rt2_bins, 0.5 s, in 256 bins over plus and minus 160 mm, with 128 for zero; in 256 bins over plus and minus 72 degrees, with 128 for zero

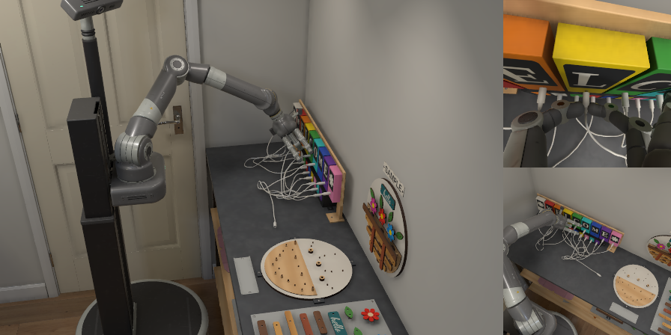R 760 220 981, 55 -9 -83, 0 -99 10, 4, tips 0 -16 158, 30 126 156, 0 11 161, -30 126 155. Base. Camera 215 -1890 2144, 13 85 -50, 99 -16 -1

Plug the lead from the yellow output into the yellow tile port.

0 129 128 122 129 115 127 219 128 122 129 128 128 128 128 138 128 128 127 129 128 128 128
